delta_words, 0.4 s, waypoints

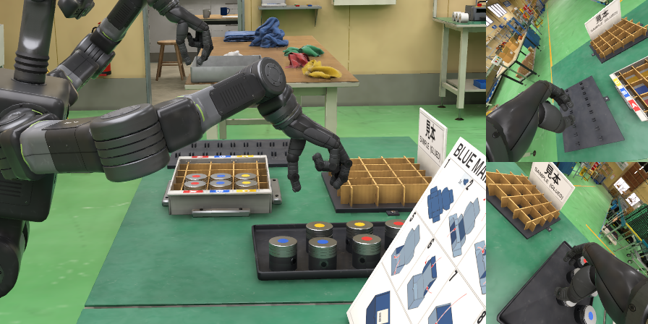R 128 386 1302, 3 100 1, 97 -3 23, 58, tips 15 10 124, 24 83 125, 6 83 125, -10 40 66, -21 39 60. L -126 229 1873, 0 100 0, -99 0 -17, 13, tips 15 -32 124, 23 -61 125, 6 -61 125, -10 -40 65, -21 -39 60. Base. Camera 486, 0 26 97, 100 2 0

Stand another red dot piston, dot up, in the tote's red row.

R right 67 down 15 near 132 cw 17 open 1t500499500i500499500m500500500r500500499l500500500 L right 0t500499500i500500500m500500500r500500501l500500499 B500500500
